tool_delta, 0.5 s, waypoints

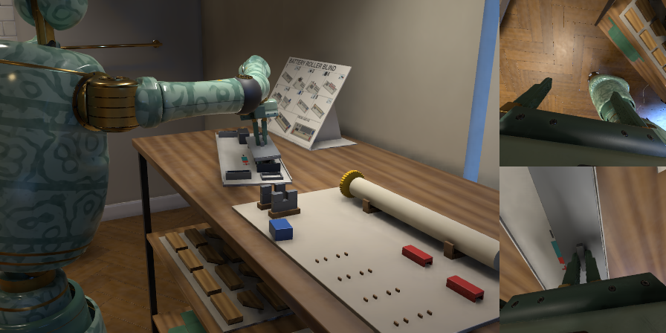R 32 377 1474, 9 100 -2, 99 -9 10, 11. L -630 314 1581, 0 100 0, 81 0 -59, 110. Base. Camera 442, 0 30 95, 100 1 0

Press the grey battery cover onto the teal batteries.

R498500505500500500489 L500500500
